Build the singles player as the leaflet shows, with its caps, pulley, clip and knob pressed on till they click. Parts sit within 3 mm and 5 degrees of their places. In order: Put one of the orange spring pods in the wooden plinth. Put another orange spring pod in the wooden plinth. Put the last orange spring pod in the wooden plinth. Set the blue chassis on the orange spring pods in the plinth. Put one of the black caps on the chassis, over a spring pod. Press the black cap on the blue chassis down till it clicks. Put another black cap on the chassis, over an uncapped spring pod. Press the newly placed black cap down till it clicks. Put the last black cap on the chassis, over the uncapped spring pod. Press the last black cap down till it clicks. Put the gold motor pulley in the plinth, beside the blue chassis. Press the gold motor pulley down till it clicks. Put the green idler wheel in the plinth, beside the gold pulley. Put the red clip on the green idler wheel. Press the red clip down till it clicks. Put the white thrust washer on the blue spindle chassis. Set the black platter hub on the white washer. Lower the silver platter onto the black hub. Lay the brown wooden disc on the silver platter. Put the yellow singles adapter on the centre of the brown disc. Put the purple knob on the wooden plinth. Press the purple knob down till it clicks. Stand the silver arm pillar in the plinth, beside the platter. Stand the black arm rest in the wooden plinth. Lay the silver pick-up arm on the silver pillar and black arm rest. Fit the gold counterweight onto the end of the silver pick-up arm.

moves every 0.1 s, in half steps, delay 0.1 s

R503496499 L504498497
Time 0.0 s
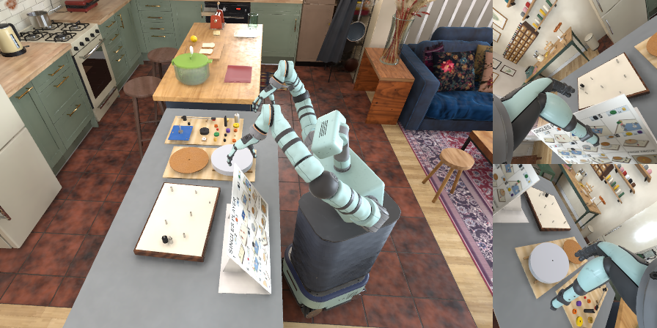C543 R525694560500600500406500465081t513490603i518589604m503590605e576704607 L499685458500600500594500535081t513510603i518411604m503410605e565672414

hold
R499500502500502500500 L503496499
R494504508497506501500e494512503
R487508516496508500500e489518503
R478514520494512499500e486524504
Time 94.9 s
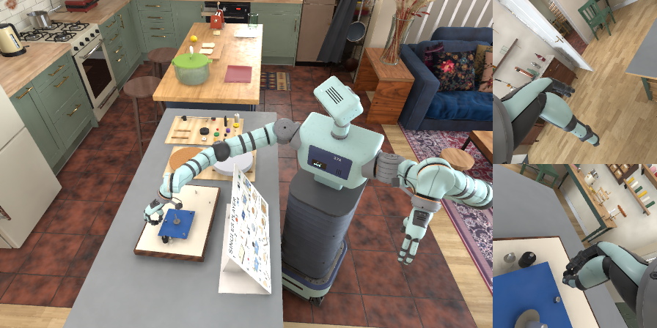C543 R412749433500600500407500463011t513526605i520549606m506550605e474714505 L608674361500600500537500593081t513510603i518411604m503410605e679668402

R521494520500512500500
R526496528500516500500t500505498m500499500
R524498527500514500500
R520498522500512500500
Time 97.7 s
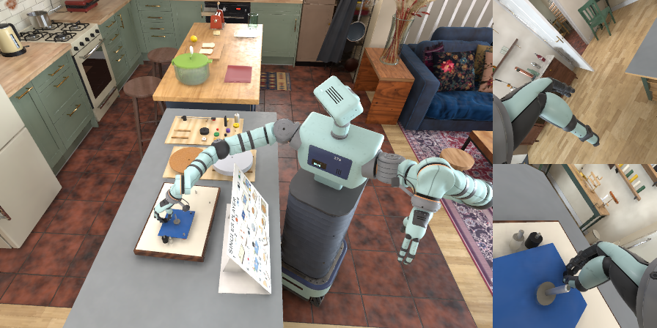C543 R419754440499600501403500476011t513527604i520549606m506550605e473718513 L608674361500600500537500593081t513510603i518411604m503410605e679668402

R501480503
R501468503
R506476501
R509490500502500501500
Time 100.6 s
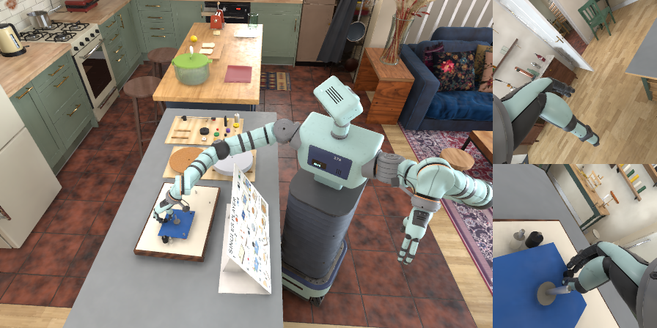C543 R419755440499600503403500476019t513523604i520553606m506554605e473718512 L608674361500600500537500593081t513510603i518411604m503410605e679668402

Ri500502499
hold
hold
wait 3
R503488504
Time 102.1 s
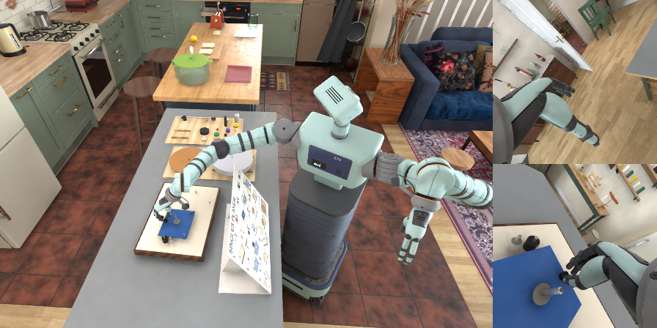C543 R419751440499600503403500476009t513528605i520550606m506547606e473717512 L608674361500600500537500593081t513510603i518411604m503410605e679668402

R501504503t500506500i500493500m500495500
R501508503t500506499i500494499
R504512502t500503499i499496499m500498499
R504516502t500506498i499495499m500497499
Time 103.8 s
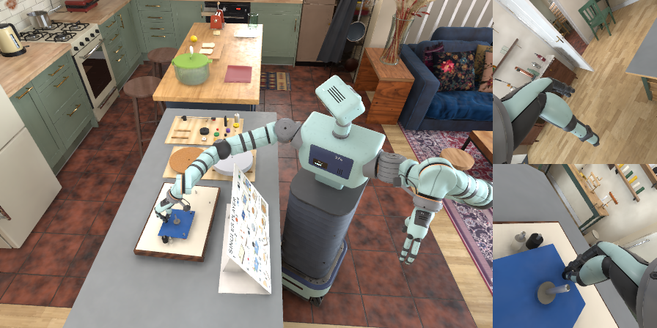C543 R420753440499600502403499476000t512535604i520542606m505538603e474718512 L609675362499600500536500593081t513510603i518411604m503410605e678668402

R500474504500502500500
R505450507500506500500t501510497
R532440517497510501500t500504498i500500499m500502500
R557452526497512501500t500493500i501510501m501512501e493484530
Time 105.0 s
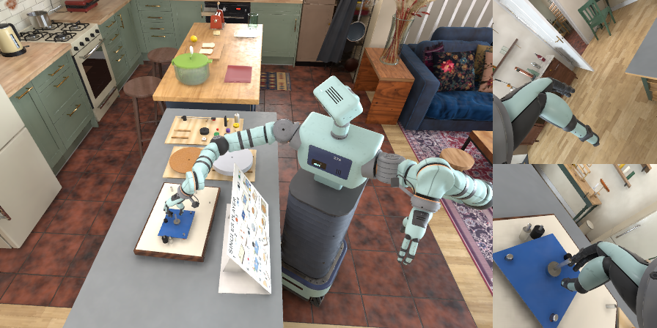C543 R430751444500600500400500490024t513521604i520558605m505558605e472718519 L608674361500600500537500593081t513510603i518411604m503410605e679668402

B500500499
B497501491
B492503477
B486506461
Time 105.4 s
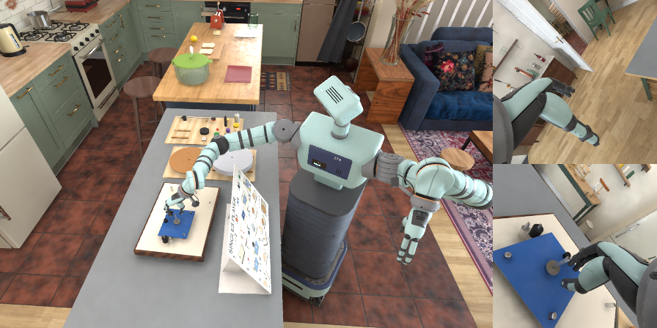C543 R430750445500600500400500491025t513521604i520558605m505558605e473718521 L608674361500600500537500593081t513510603i518411604m503410605e678668402

B482508449
B479509439
B477509434
B477509434
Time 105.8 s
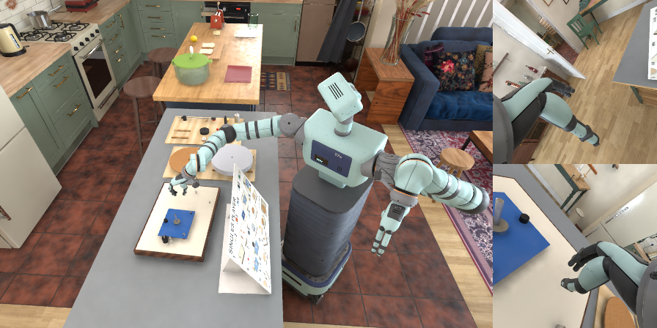C543 R429750478500600500400500506025t513521604i520558605m505558605e483717545 L592674368500600500551500586081t513510603i518411604m503410605e668668397

B479509439
B482508448
B486506460
B492503475
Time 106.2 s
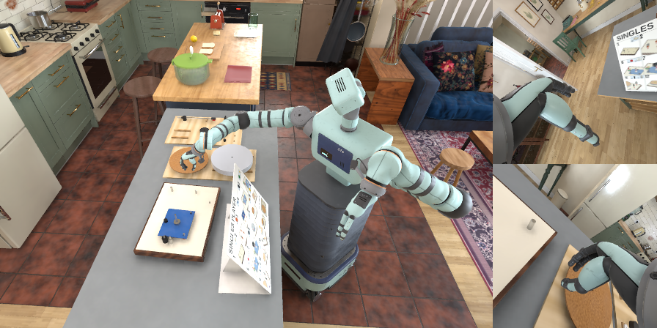C543 R435750517500600500403500525025t513521604i520558605m505558605e500718573 L574674379500600500566500575081t513510603i518411604m503410605e654668392

B496501489
B496500488
B491500475
B485500459
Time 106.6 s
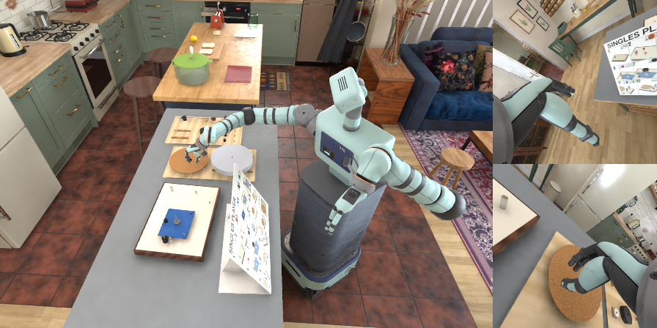C543 R437751528500600500405500530025t513521604i520558605m505558605e506718581 L568675382500600501570500571081t513510603i518411604m503410605e649668392

B480500447
B477500439
B475500434
B475501434
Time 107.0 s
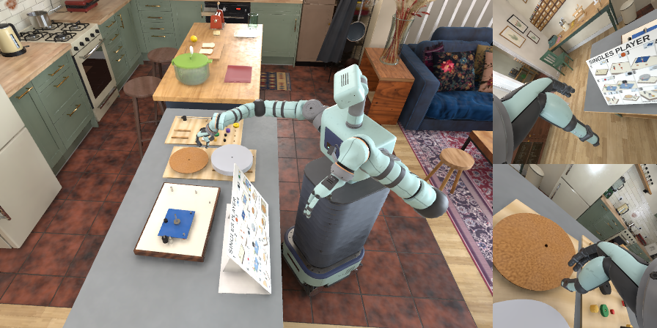C543 R449750562500600500411500545025t513521604i520558605m505558605e524717603 L555674397500600500580500559081t513510603i518411604m503410605e637668394

B478501439
B481500449
B486500462
B492500477
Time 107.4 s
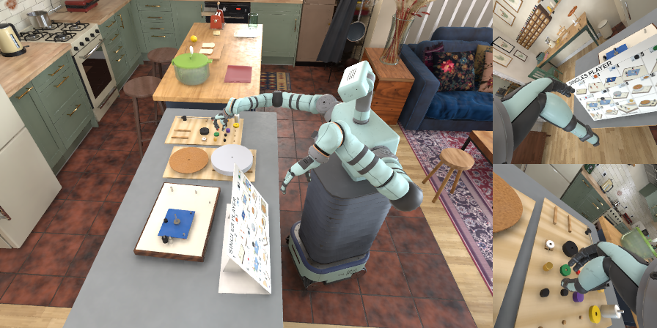C543 R466750596500600500419500559025t513521604i520558605m505558605e549718625 L543674416500600500589500545081t513510603i518411604m503410605e621668399

hold
hold
hold
hold
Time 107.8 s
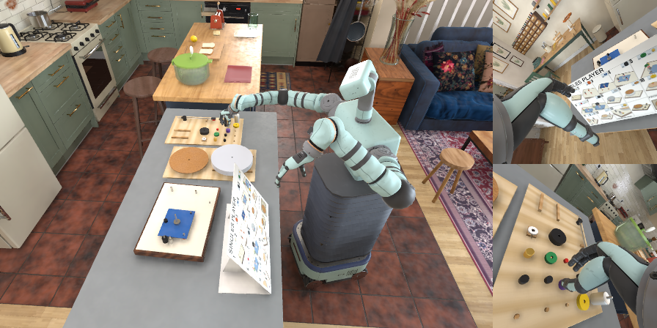C543 R473751607500600500423500564025t513521604i520558605m505558605e555718629 L540674422500600500592500540081t513510603i518411604m503410605e618668401

hold
hold
hold
hold
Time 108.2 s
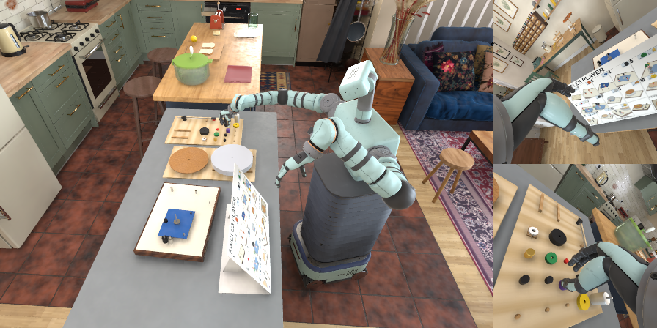C543 R473750607500600500423500564025t513521604i520558605m505558605e555718630 L540674422500600500592500540081t513510603i518411604m503410605e618668401

R498508495
R496520491
R497530494
R499536497
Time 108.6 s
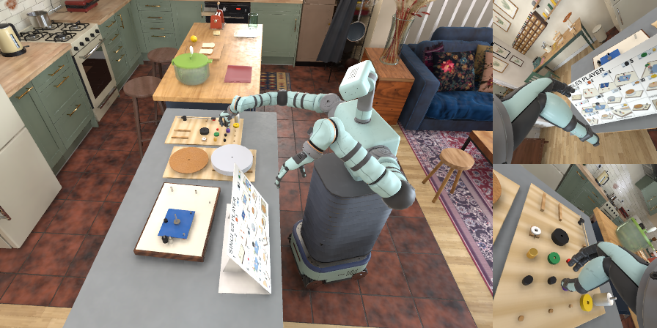C543 R472753605500600500423500564025t513521604i520558605m505558605e554719628 L540675422500600500592500540081t513510603i518411604m503410605e618668401

R503530499
R503520499
R502508501
R502500501
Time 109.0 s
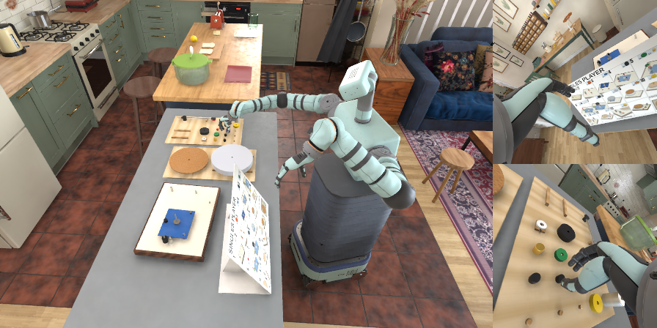C543 R471760605500600500423500564025t513521604i520558605m505558605e555722628 L540674422500600500592500540081t513510603i518411604m503410605e618668401

hold
hold
R503510499
R504524500499498502500
R504524500
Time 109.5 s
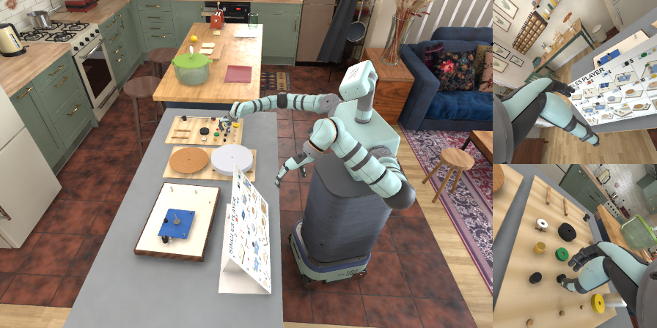C543 R471762605500600500423500564025t513521604i520558605m505558605e555723627 L540674422500600500592500540081t513510603i518411604m503410605e618668401

R503520499t500503500i500497500m500498500
R502510501t500505500i500495500m500495500
R502502501t500505500i500495500
Rt500504500i500495500m500495500
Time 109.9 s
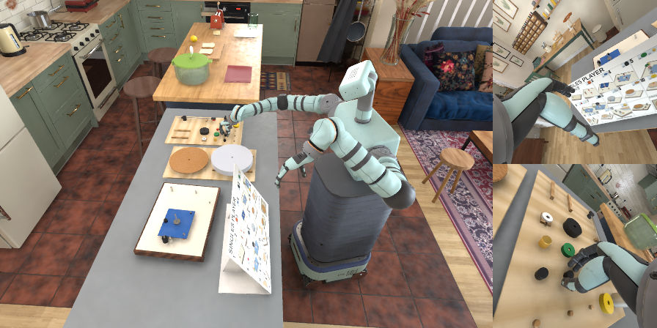C543 R472767605500600500422500563020t513523604i520556605m505556605e556725628 L540674422500600500592500540081t513510603i518411604m503410605e618668401

Rt500504500i500495500m500495500
Rt500504500i500495500m500495500
Rt499500500i500495500m500500499
Ri500494500m500501500
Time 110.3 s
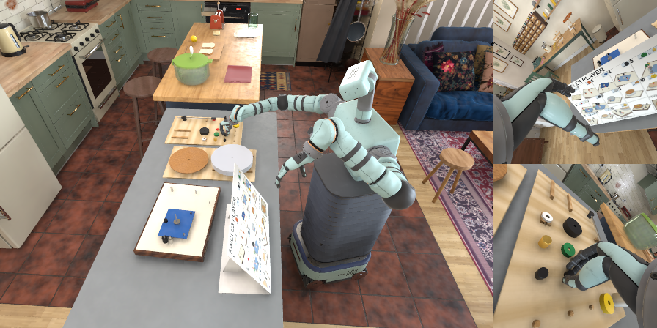C543 R472767605499600500422500563011t513527605i520550605m505551606e556725628 L540674422500600500592500540081t513510603i518411604m503410605e618668401

Ri500494500
R503494499t500504499i499499499m500499500
R503490499t501506499i499499499m500497499
R502478501
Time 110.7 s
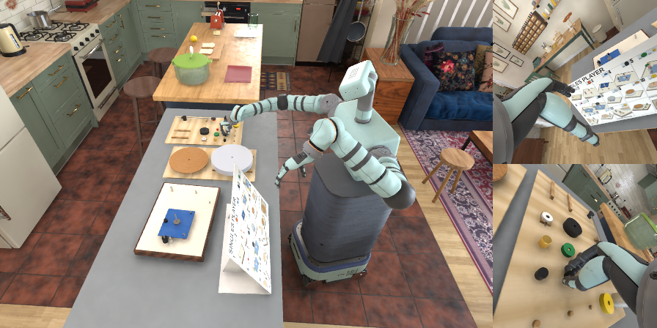C543 R472767605500600500422500563010t512526605i521545606m505552606e556725628 L540674422500600500592500540081t513510603i518411604m503410605e618668401

R502464501t501506499i499498499m500497499
R503442499t500505499
R504422500500498500500m500496499
R504404500500496500500
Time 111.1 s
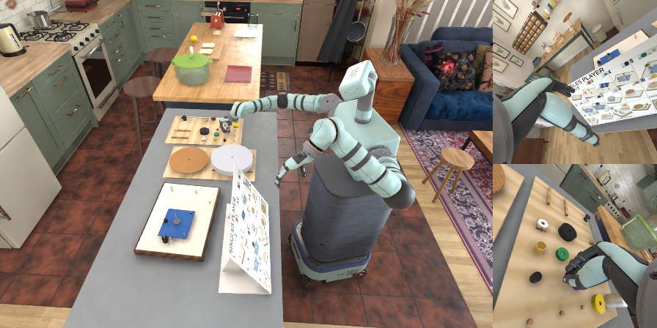C543 R471759605499600500422500563008t513528605i520545605m505552606e555722628 L540674422500600500592500540081t513510603i518411604m503410605e618668401

R506394497500496500500
R507400495501496498500
R507414495501496498500
R510438494500498500500
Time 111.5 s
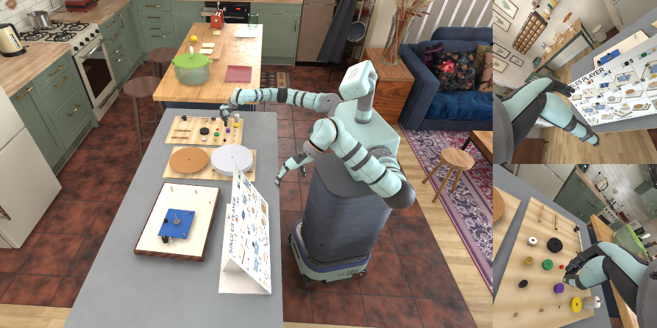C543 R472738604500600500420500560008t513528605i520545605m506551606e553713629 L540674422500600500592500540081t513510603i518411604m503410605e618668401

R511464492
R507482495
hold
hold
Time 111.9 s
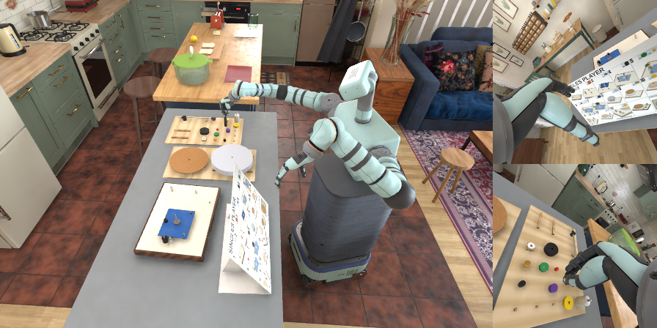C543 R474729603499600500420500560008t513528605i520545605m506551606e552709628 L540674422500600500592500540081t513510603i518411604m503410605e618668401

hold
Rt499504498i501500500
B500500501
B504502509
B510505523
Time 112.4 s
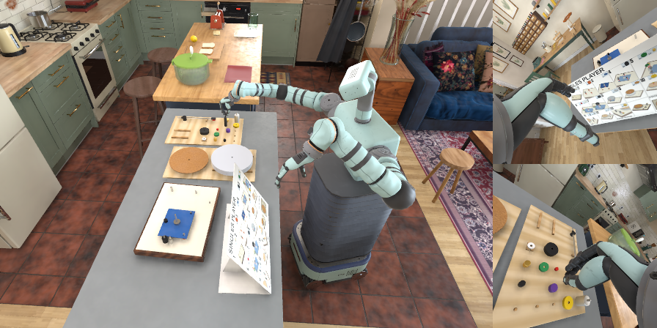C543 R474729603500600500420500560008t513528604i520545605m506551606e552709628 L540674422500600500592500540081t513510603i518411604m503410605e619668401

Rt499504499i499499499 B517508539
B523511552
B527513561
B529514566
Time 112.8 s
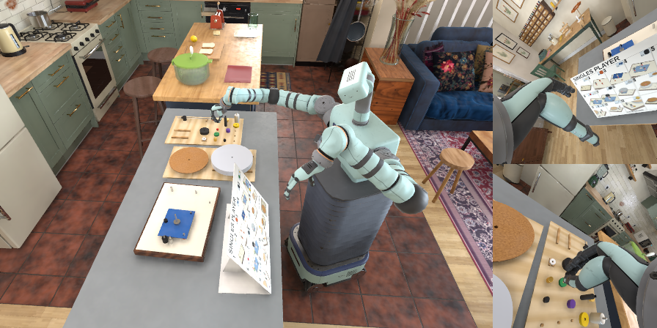C543 R460729579500600500414500550008t512528604i520545604m506551606e536709612 L546674407500600500587500550081t513510603i518411604m503410605e627668394

B528514566
B526513561
B523511552
B517508540
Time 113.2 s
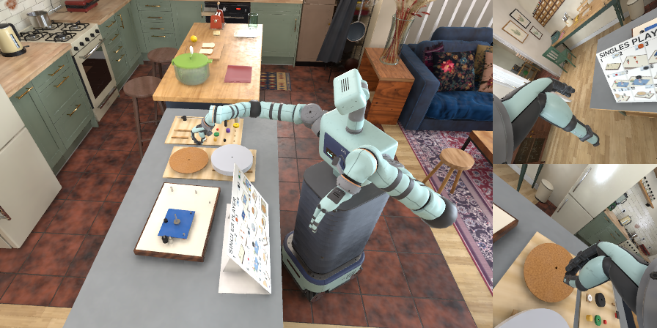C543 R443729532500600500405500532008t512528604i520545604m506551606e511709581 L561675380500600501575500566081t513510603i518411604m503410605e644668384

B511505525
B505502511
B506500512
B512500526
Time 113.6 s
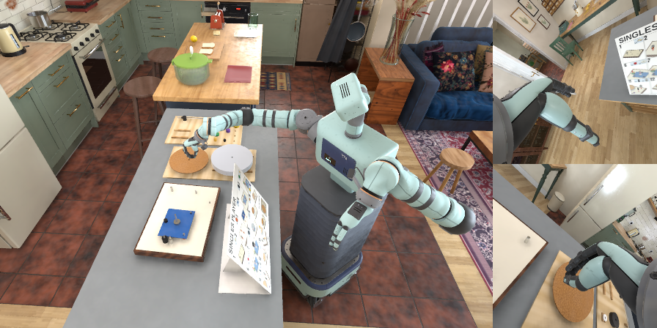C543 R439729511500600500403500524008t512528604i520545604m506551606e502709566 L570675369500600501569500572081t513510603i518411604m503410605e651668381

B520501541
B526501553
B531502562
B533502567
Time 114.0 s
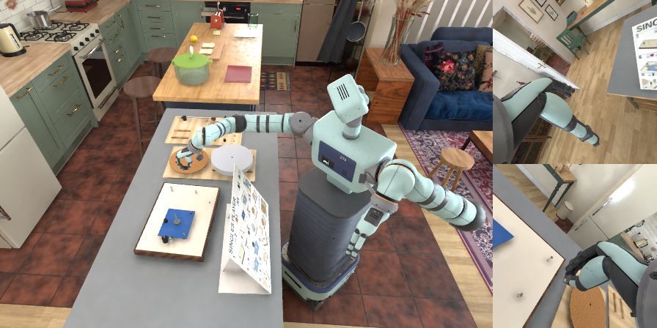C543 R434729486500600499401500513008t512528604i520545604m506551606e490709546 L580674360500600500560500580081t513510603i518411604m503410605e659668380

B531502566
B528502560
B524502550
B518501537
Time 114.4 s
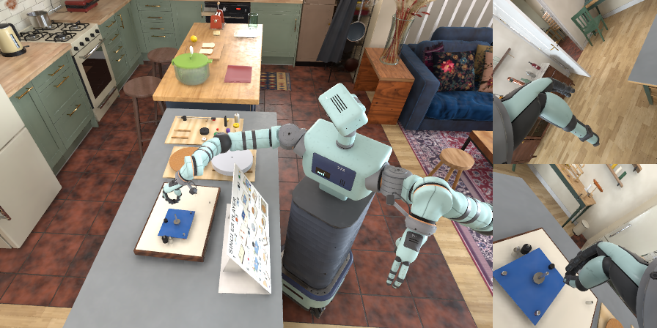C543 R432729439500600500400500493008t512528604i520545604m506551606e475709510 L600675345500600500543500590081t513510603i518411604m503410605e674668381

B510500522
R502496505
hold
hold
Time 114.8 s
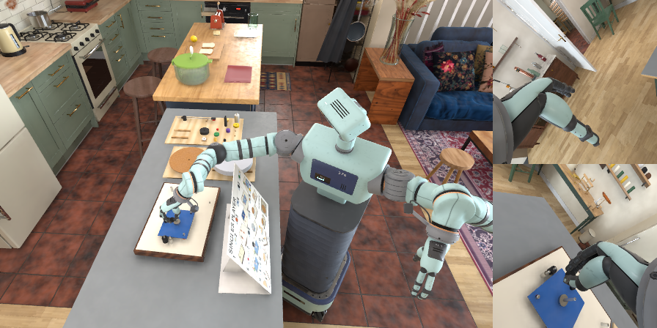C543 R434729421500600500401500485008t512528604i520545604m506551606e471709496 L609675340500600501536500593081t513510603i518411604m503410605e680668382

hold
hold
hold
R502496501500498500500
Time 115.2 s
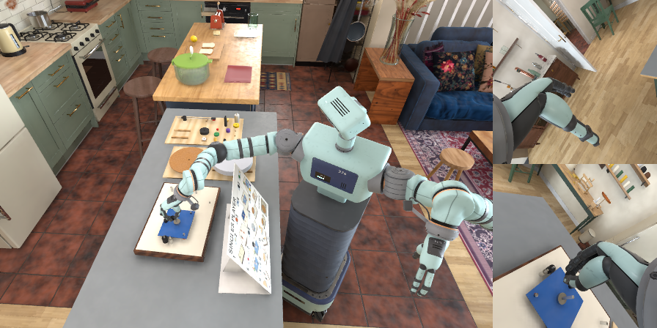C543 R434729422500600500401500486008t512528604i520545604m506551606e471709496 L608674341500600500537500593081t513510603i518411604m503410605e679668381

hold
hold
L503496504
R506500501
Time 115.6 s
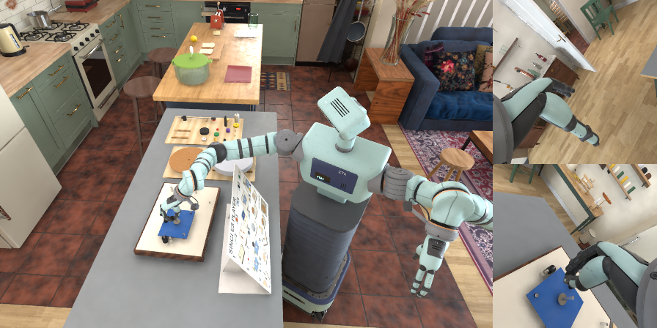C543 R434729422500600500401500485008t512528604i520545604m506551606e471709496 L608674341500600500537500593081t513510603i518411604m503410605e679668382

R516504504500498500500
R526516507500496500500
R528536506500494500500
R524552506500492500500
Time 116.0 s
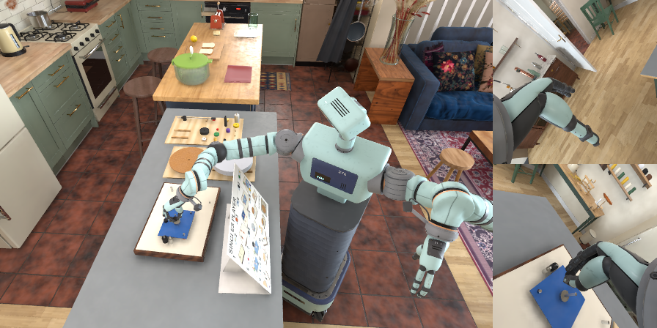C543 R437731423500600500401500483008t512528604i520545604m506551606e471710498 L608674341500600500537500593081t513510603i518411604m503410605e679668381

R516560504500492500500
R510558503501494498500
R505548503501496498500
R502536501500496500500
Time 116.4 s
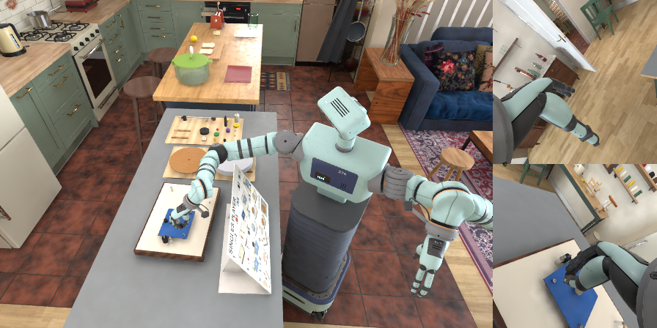C543 R440743423500600500402500478008t512528604i520545604m506551606e472716502 L608674341500600500537500593081t513510603i518411604m503410605e679668382

R502522501
R503512504
hold
R502498501t501504500i500500501m500496498
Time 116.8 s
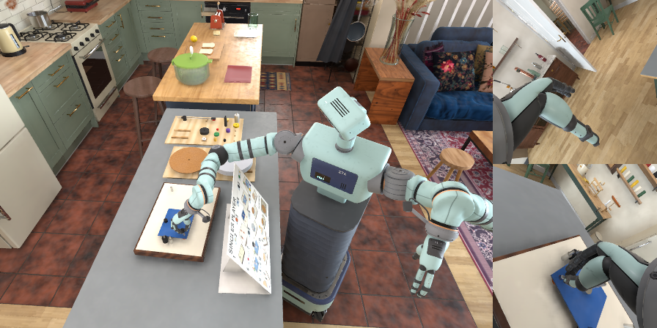C543 R440751424500600500403500476008t512528604i520545604m506551606e472719503 L608674341500600500537500593081t513510603i518411604m503410605e679668382

hold
hold
hold
hold
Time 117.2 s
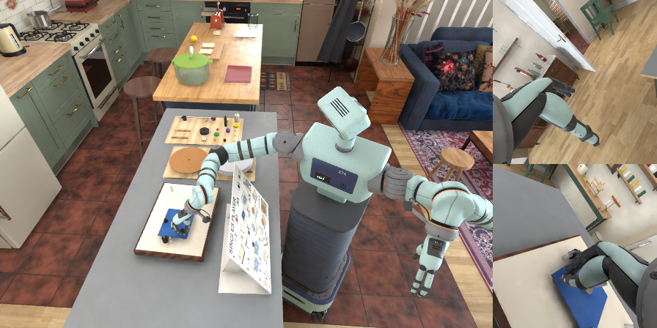C543 R440751423500600500403500476008t513527605i520545605m506551605e472719503 L608674341500600500537500593081t513510603i518411604m503410605e679668381

R502498501
R504500497500500496500
R505500496
R504502497501500498500
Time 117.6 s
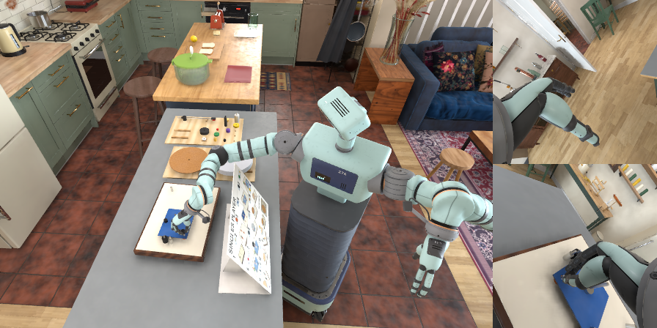C543 R441751423502600500403502476008t513527605i520545605m506551605e472719502 L608674341500600500537500593081t513510603i518411604m503410605e679668382

R502504501
R501504503
R501506503
R501506503
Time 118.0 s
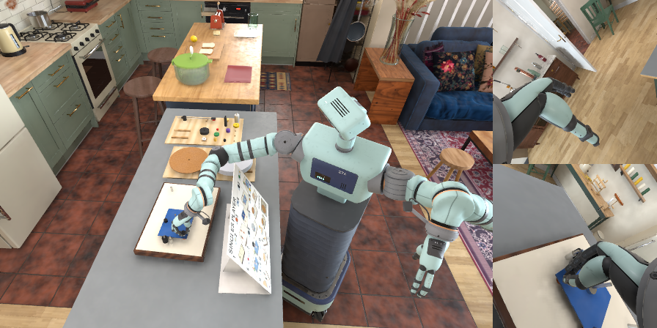C543 R441753423502600501403502476008t513527605i520545605m506551605e473720502 L608674341500600500537500593081t513510603i518411604m503410605e679668381

R501506503
R502504501
Rt499505499m499497499
hold
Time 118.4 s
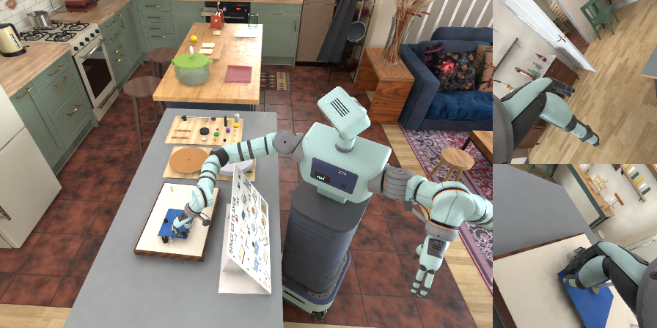C543 R441755423502600501403502476008t513527605i520545605m506551605e473721502 L608674341500600500537500593081t513510603i518411604m503410605e679668382

hold
Rt499503499m500498499
R501498503t500501500m500499500
Rt500499500i500501500m500501500
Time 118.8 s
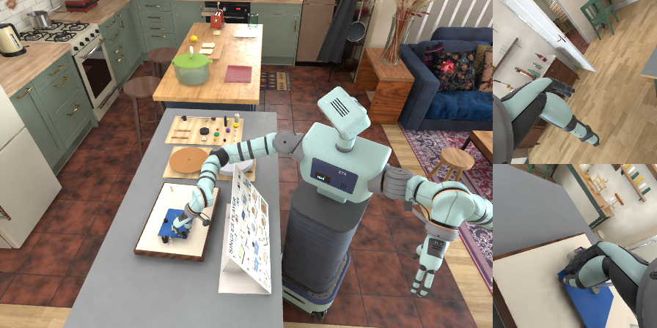C543 R441755423502600501403502476008t513527605i520545605m505551606e473721502 L608674341500600500537500593081t513510603i518411604m503410605e679668382

Rt500498500i500502500m500501500
Rt500498500i500503500m500502500
Rt500497500i500503500m500503500
Rt500495500i500508500m500506500
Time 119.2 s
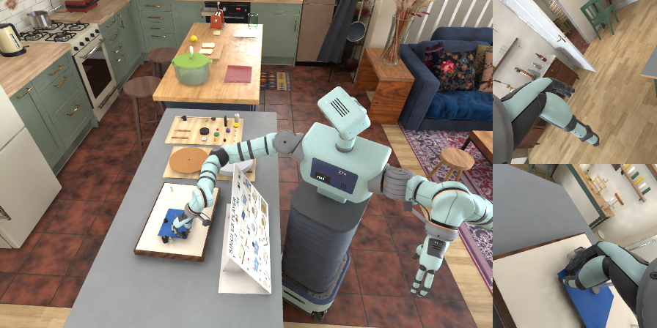C543 R441755423502600501403502476012t512525605i520547605m505553606e473721502 L608674341500600500537500593081t513510603i518411604m503410605e679668381

Rt500497499i500508500m500503499
hold
Rm500499500
hold
